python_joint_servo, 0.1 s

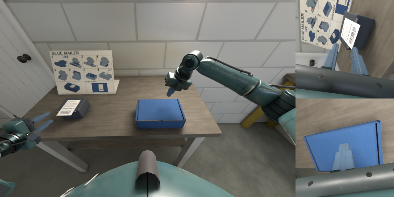R joints 75 35 -70 91 80 -82 53, 536 -115 988, 18 27 -95, 3 -96 -27, 0. L joints 42 108 -88 128 -54 -33 52, 392 446 968, 94 1 -35, -34 -3 -94, 28. Torso joints 416. Base. Head 0 43. Camera 111 -1 1349, 73 0 -68, 0 -100 0
right.servo_j([1.316, 0.619, -1.230, 1.596, 1.389, -1.439, 0.917])
right.gripper.move(0.000)
left.servo_j([0.735, 1.886, -1.541, 2.238, -0.939, -0.575, 0.901])
left.gripper.move(0.028)
torso.move(0.416)
base.move(0.000, 0.000, 0.000)
head.move(-0.001, 0.750)

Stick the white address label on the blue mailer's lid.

right.servo_j([1.316, 0.621, -1.229, 1.599, 1.389, -1.438, 0.917])
left.servo_j([0.737, 1.685, -1.627, 2.084, -1.109, -0.744, 0.988])
head.move(0.000, 0.750)
